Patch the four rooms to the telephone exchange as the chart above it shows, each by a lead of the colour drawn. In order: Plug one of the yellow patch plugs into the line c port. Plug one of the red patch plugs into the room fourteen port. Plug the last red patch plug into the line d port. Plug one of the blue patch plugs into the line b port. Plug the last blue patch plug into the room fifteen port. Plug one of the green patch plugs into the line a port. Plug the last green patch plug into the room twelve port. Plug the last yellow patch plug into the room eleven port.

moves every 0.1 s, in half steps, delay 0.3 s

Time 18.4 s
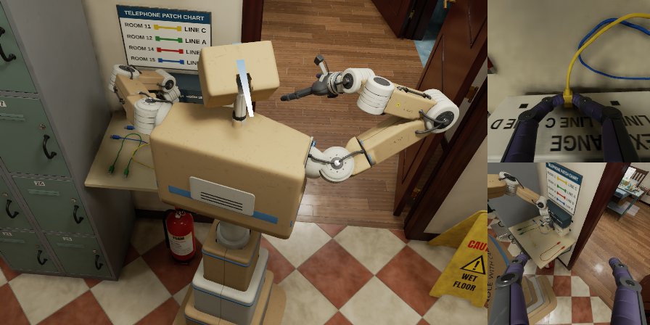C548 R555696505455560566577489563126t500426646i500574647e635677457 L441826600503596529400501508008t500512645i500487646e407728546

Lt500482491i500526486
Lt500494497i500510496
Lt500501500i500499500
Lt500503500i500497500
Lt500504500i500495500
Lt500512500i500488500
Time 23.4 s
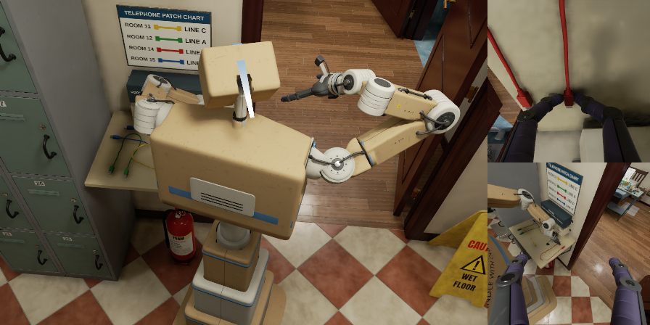C548 R555696504455560566577488563126t500426646i500574647e635677457 L478839583502592540400500506013t500515647i500485647e432740550

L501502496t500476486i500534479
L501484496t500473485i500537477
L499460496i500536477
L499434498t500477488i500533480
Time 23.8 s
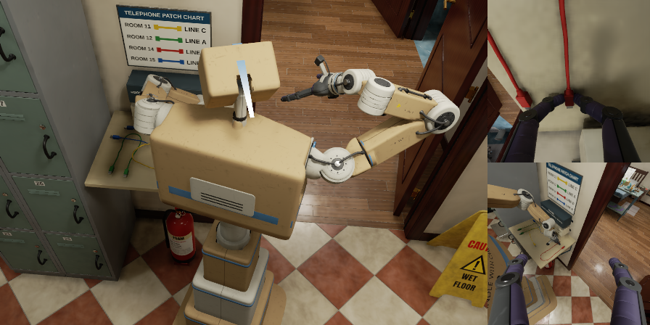C548 R556696505455560566577489563126t500426646i500574647e635677457 L478839584502592540400500506009t500513645i500488646e432740550

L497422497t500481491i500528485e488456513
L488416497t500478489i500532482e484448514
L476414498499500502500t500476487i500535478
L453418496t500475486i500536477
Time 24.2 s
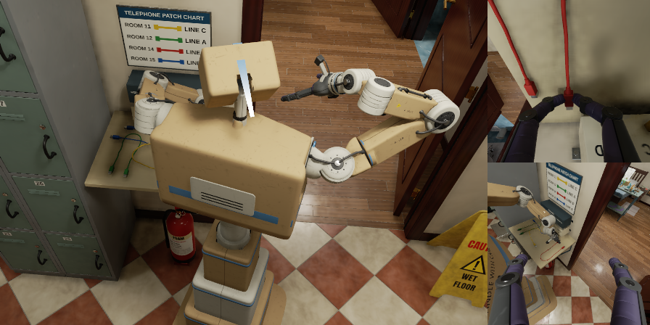C548 R555696505455560566577488563126t500426646i500574647e635677457 L478828583503592540400501507008t500513645i500488646e429734552

L432424493
L411432491
L401438491
L395440491
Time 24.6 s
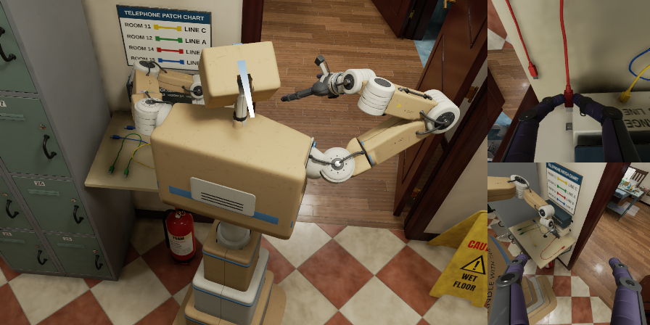C548 R556696505455560566577489563126t500426646i500574647e635677457 L470812583503592540400500507008t500513645i500488646e419724552

L398444494500502500500
L409450507
L424460523
L455480536
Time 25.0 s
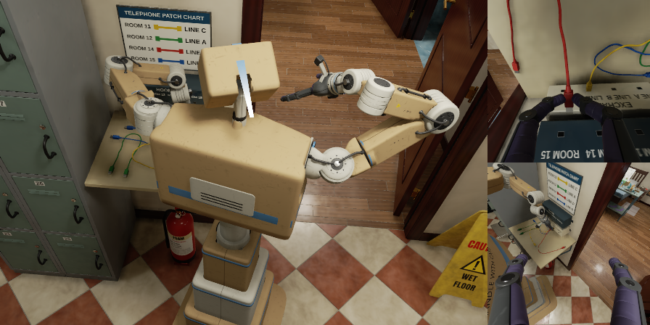C548 R555696505455560566577489563126t500426646i500574647e635677457 L450800581503592540400500507008t500513645i500488646e399717543

L486496540t500480490i500530483e505490505
L502502532t500486494i500522489e517492515
L503498519t500488495i500519491e512498509
L501498504t500488496i500518492
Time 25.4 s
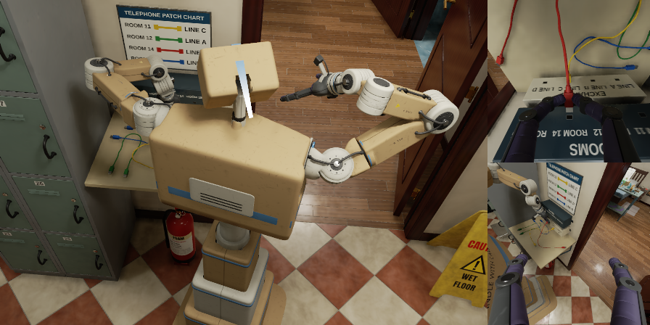C548 R555696505455560566577488563126t500426646i500574647e635677457 L439796588503592540400500508008t500513645i500488646e392714537

L500496500t500488495
Li500517492
hold
hold
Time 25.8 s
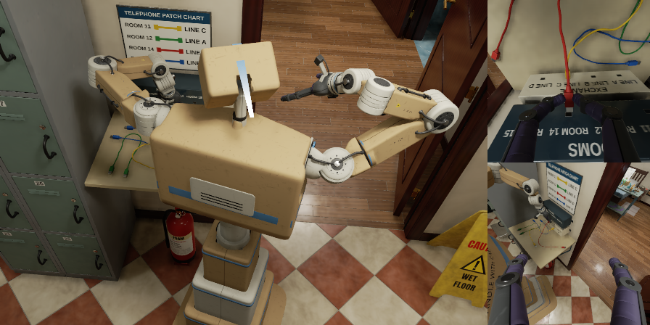C548 R555696505455560566577488563126t500426646i500574647e635677457 L439796591503592540400500508009t500514646i500488646e393714538

hold
hold
L501496496
L503496497
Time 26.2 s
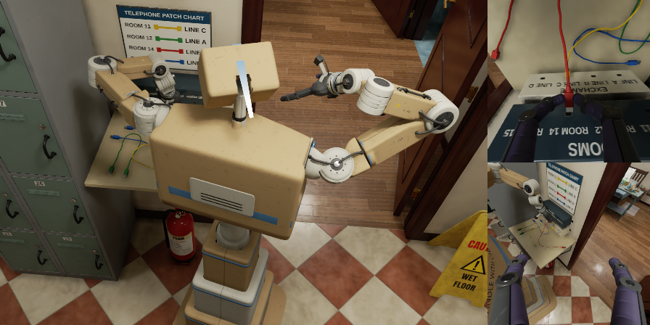C548 R555696505455560566577489563126t500426646i500574647e635677457 L440796591503592540400500508009t500514646i500488646e393714538

L503496497
hold
hold
hold
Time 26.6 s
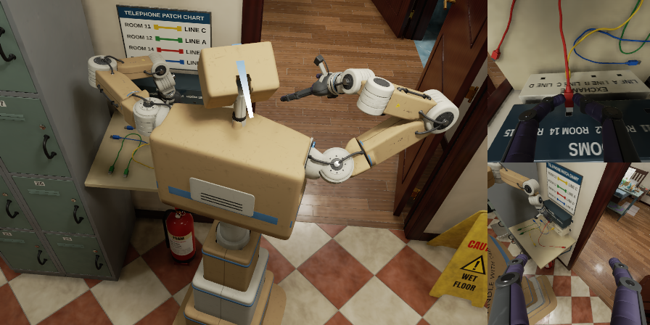C548 R555696505455560566577488563126t500426646i500574647e635677457 L440796591503592540400500508009t500514646i500488646e393714539

hold
L501498498496500501500
L502496501491500502500
L501496502489500501500
L501496502489500501500
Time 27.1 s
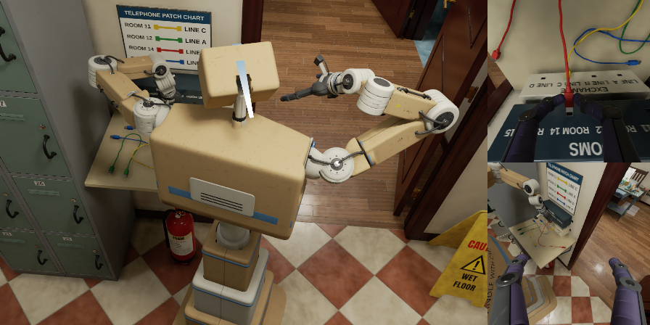C548 R555696505455560566577488563126t500426646i500574647e635677457 L440797591503592538400500508009t500514646i500488646e394714539

L501498502489500501500
L501498502489500501500
L501498502489500501500
L501496502489500503500
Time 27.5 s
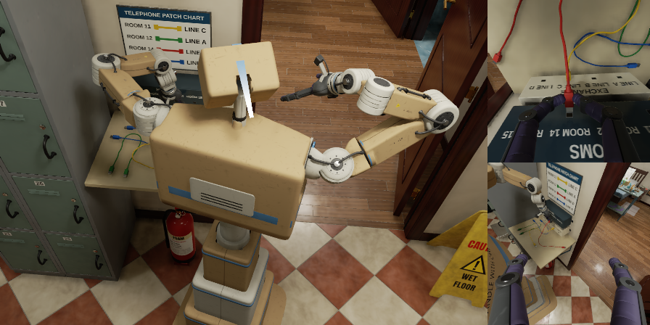C548 R555696505455560566577489563126t500426646i500574647e635677457 L440797592502595532400500508009t500514646i500488646e397713541

L501496502489500503500
L501496502491500502500
L501496502491500502500
L501496502494500500500
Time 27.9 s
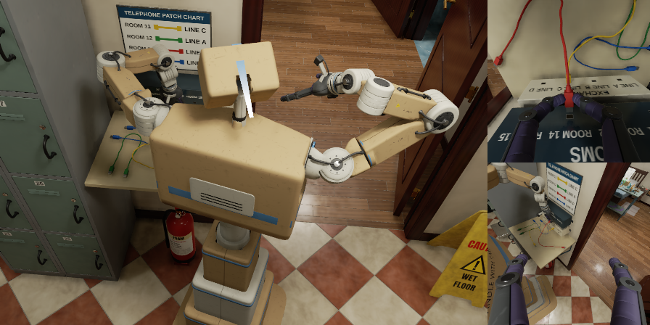C548 R555696505455560566577488563126t500426646i500574647e635677457 L440797592501597524400499508009t500514646i500488646e400713544

L501496502496500501500
L501498502
L500498508
L501498513
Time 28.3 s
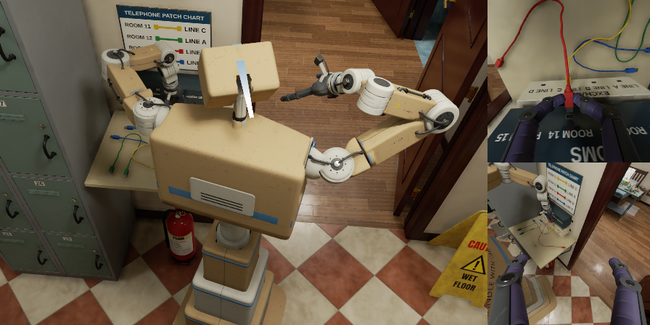C548 R555696505455560566577488563126t500426646i500574647e635677457 L441797593500598519400499508009t500514646i500488646e403712546

L501496513
L502496509
L500496506
L501496502
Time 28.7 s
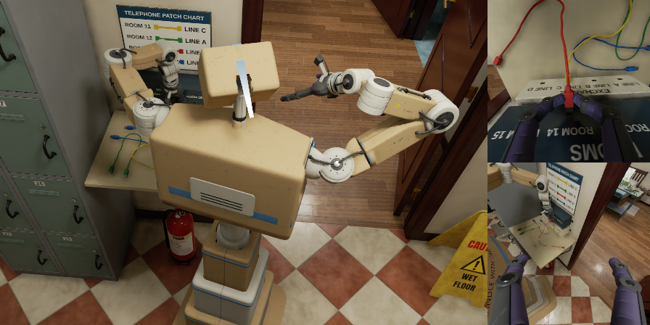C548 R555696505455560566577488563126t500426646i500574647e635677457 L441797596500598519400499508009t500514646i500488646e405712547

L501494502
L501492502
L501492502t500486494i500519491
L501492504t500483493i500523489
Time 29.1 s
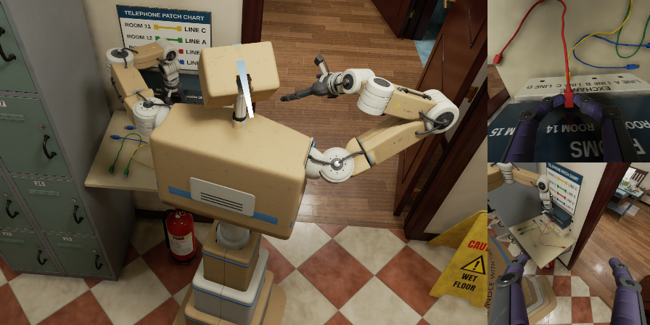C548 R555696505455560566577488563126t500426646i500574647e635677457 L441796597500598519400498508009t500514646i500488646e406712547

L500494506t500481491i500527486
L502496509t500479489i500530483
L503496513t500476487i500533480
L502496515t500474485i500536477
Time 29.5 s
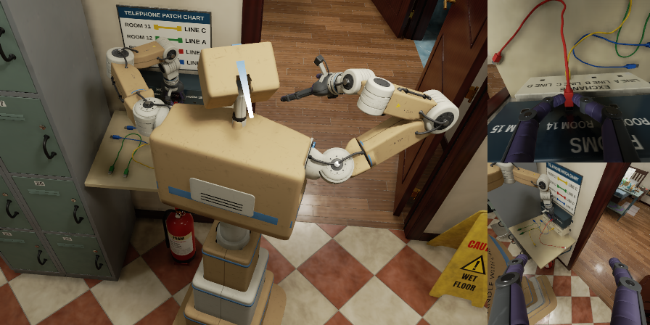C548 R555696505455560566577489563126t500426646i500574647e635677457 L441796598500598519400498508009t500513646i500488646e407712548

L504496518
L503496521t500475486
L503498521i500537477
L502498517
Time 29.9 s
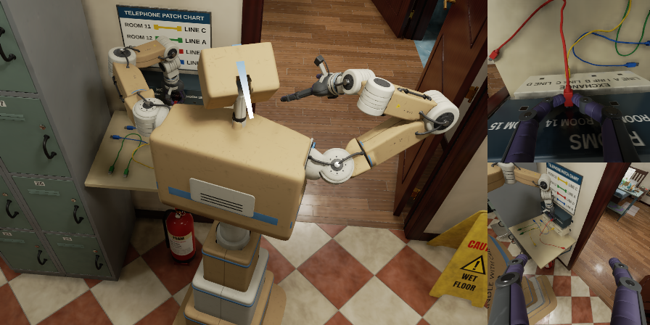C548 R555696504455560566577488563126t500426646i500574647e635677457 L441795600500598518400498508008t500512645i500488646e408712549

hold
L502498517
hold
hold
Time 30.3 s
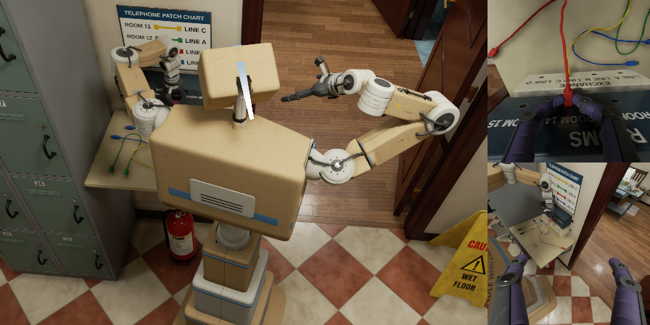C548 R555696504455560566577488563126t500426646i500574647e635677457 L441796600500598518400498508008t500512645i500487646e410712549

L502498507
L501496498
L502498494
L500498492
hold
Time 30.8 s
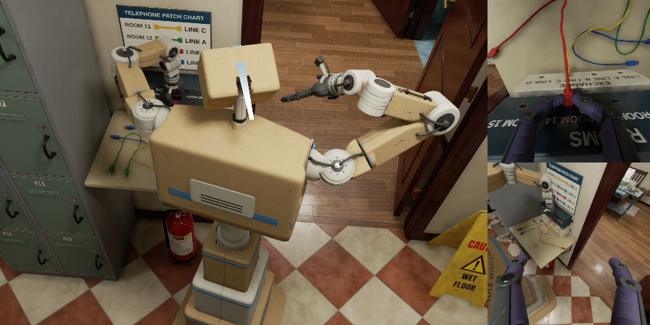C548 R555696504455560566577488563126t500426646i500574647e635677457 L441795600500598518400498508008t500512645i500488646e409712549

hold
Lt500480490i500530483
hold
Lt500483492i500525487
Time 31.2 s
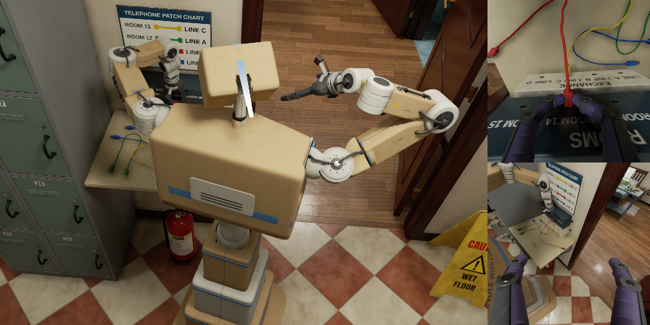C548 R555696505455560566577489563126t500426646i500574647e635677457 L441796600500598519400498508008t500512645i500488646e407712548

Lt500494498i500509497
Lt500501500i500499500
Lt500503500i500497500
Lt500504500i500495500
Lt500512500i500488500
hold
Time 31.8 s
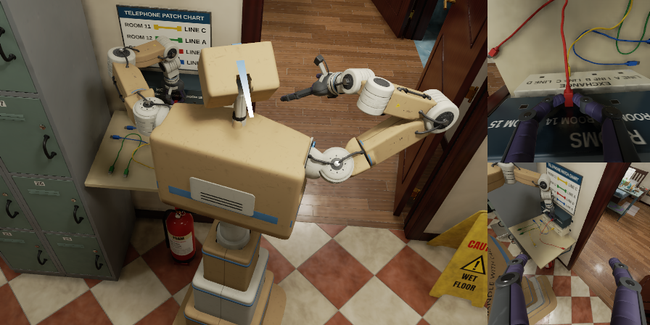C548 R555696505455560566577488563126t500426646i500574647e635677457 L441795600500598519400499508012t500515646i500486646e407712548

Lt500507500
Li500497500
hold
L502494494
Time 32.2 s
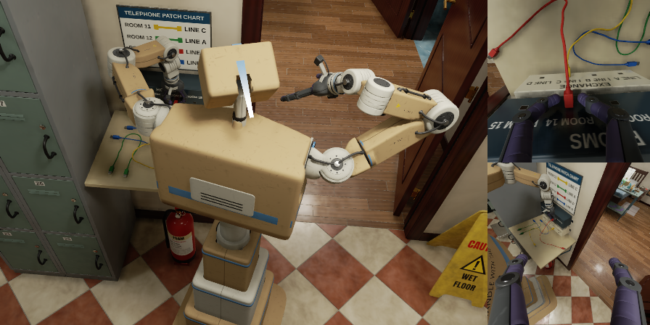C548 R555696505455560566577488563126t500426646i500574647e635677457 L441796599500598519400499508033t500526646i500475646e407712548

L500484484
L500472469e482480491
L504464452501506498500e473466483
L515466442503512497500e477466484
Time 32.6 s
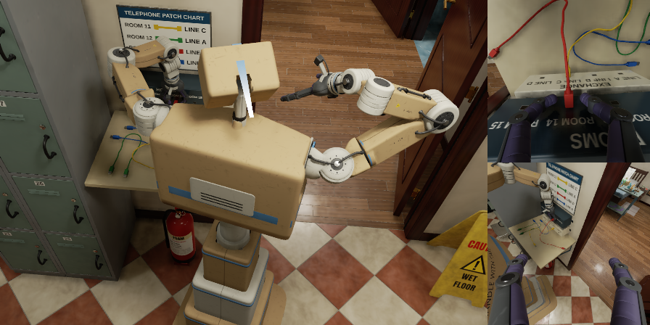C548 R555696505455560566577489563126t500426646i500574647e635677457 L441794598500598519400499508036t500526646i500474646e406712548

L540494440505522497500e488486491
L566520451507532498500
L580544461507540498500
L586552471507544496500
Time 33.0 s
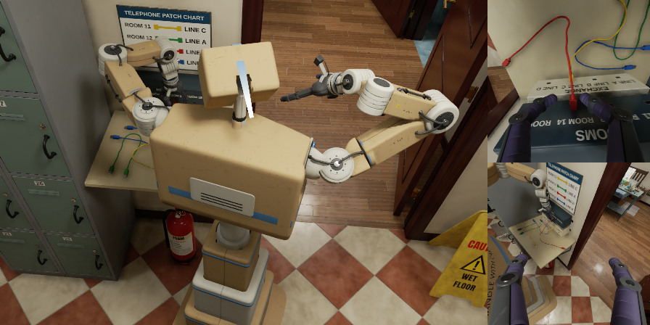C548 R555696504455560566577488563126t500426646i500574647e635677457 L445790589503598522401500516036t500526646i500474646e401706544

L588558473507546496500
L587556477510544494500
L588558481510544492500
L588558486508546492500
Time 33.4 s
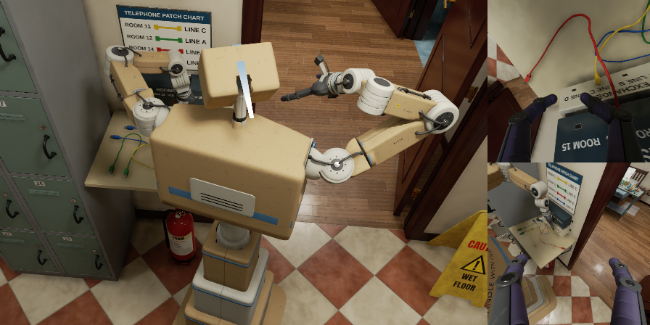C548 R555696505455560566577489563126t500426646i500574647e635677457 L462801582512596525410500544036t500526646i500474646e408712548

L585558491508544492500
L582560495508544492500
L571564496506538491500
L557562496506530493500
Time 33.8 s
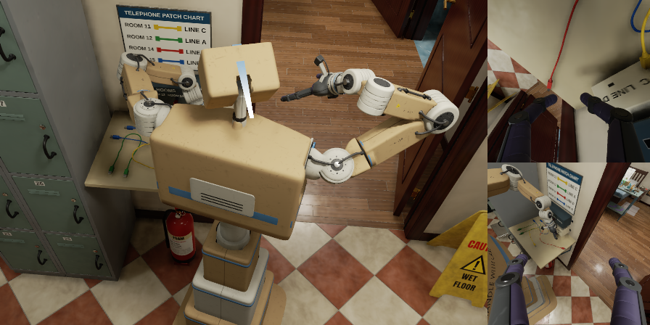C548 R555696505455560566577488563126t500426646i500574647e635677457 L483815579525594524431500573036t500526646i500474646e417721552

L534554496503518495500
L511538499
L498524499
L496514499
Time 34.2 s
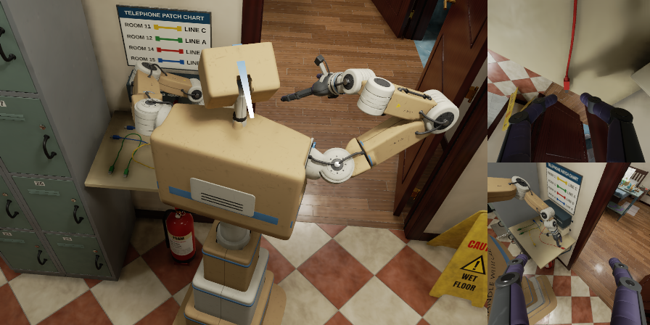C548 R556696505455560566577489563126t500426646i500574647e635677457 L493826579532592521445500584036t500526646i500474646e425730552

L498506499
hold
hold
hold
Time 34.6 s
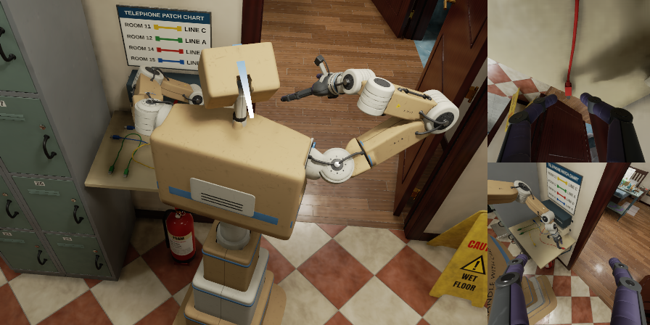C548 R555696505455560566577488563126t500426646i500574647e635677457 L493830579533592521446500584036t500526646i500474646e426733552

hold
hold
L496498499
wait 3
L504514501503502497500t500495500i500505500
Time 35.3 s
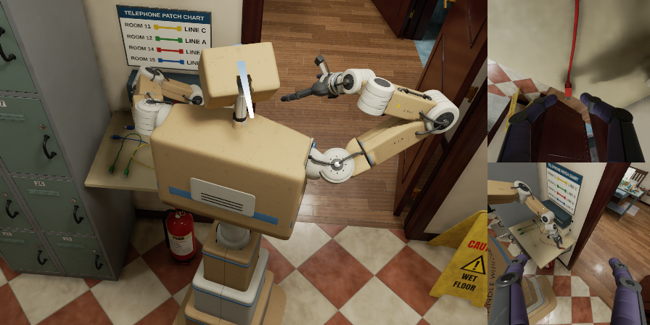C548 R555696505455560566577489563126t500426646i500574647e635677457 L493830579533592521445500584036t500526646i500474646e426733552

L511530505506504491500
L515538506506504491500t500495500
L515538506506502493500t500495500i500505500
L513528505t500495500i500505500
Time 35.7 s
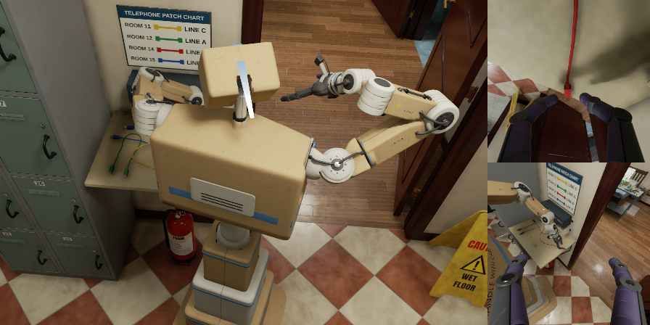C548 R556696505455560566577489563126t500426646i500574647e635677457 L494833580535591522447500585029t500523646i500477646e426735551

L508516502t500495500i500505500e518510496
L502504501501500498500t500495500i500505500e513502499
Lt500496500i500504500
Lt500496500i500504500
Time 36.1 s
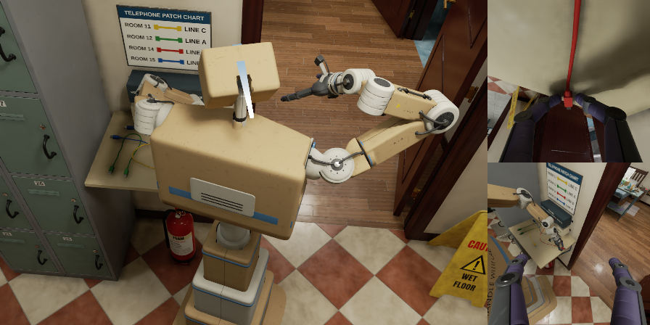C548 R555696505455560566577488563126t500426646i500574647e635677457 L497839581538589524447500585018t500517646i500482646e429740550

L499504496t500496500i500505500
Lt500498500i500500501
Lt500491496i500514494
L502504494t500481490i500528485
